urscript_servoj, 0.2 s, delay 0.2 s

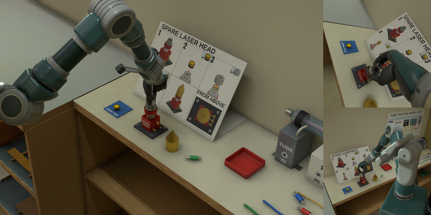R joints -35 144 -21 104 73 13 61, 514 -405 136, 1 -1 -100, 99 12 1, 27, tips 16 25 124, 25 67 125, 6 67 125, -10 41 58, -21 40 53. Torso joints 729. Base. Camera -965 -790 1222, 78 18 -59, 24 -97 1
servoj([-0.6031, 2.5079, -0.3607, 1.8072, 1.2720, 0.2252, 1.0631])
rq_move(184)
set_thumb([0.016, 0.025, 0.124])
set_index([0.025, 0.067, 0.125])
set_middle([0.006, 0.067, 0.125])
set_ring([-0.010, 0.041, 0.058])
set_little([-0.021, 0.040, 0.053])
set_torso([0.729])
set_base([0.000, 0.000, 0.0000])

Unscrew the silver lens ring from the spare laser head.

servoj([-0.7085, 2.4755, -0.3407, 1.5602, 0.6865, 0.6825, 1.1653])
rq_move(224)
set_thumb([0.018, 0.060, 0.110])
set_index([0.022, 0.051, 0.120])
set_middle([0.006, 0.052, 0.118])
set_ring([-0.010, 0.041, 0.057])
set_little([-0.021, 0.041, 0.051])
set_torso([0.728])
set_base([0.000, 0.000, 0.0003])
